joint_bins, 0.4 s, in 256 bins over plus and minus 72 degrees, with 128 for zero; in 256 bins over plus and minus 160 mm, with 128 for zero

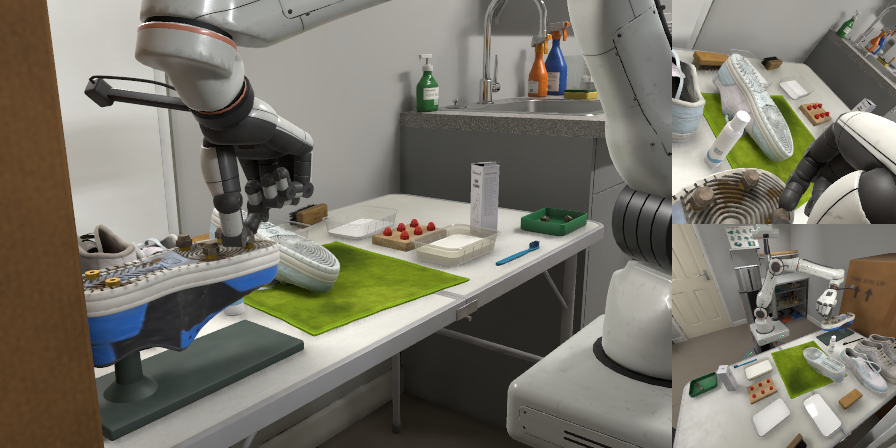R joints -59 20 88 -78 120 84, 446 348 859, 6 -11 -99, 46 -88 12, 2, tips 25 48 154, 26 81 156, 9 62 101, -14 57 90, -30 56 81. Torso joints 282. Base. Camera -164 844 1072, 66 -71 -24, -73 -68 -3

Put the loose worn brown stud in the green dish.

126 109 153 135 86 123 0 128 128 128 128 127 128 128 128 124 129 129 123 128 129 124 128 128 128 128
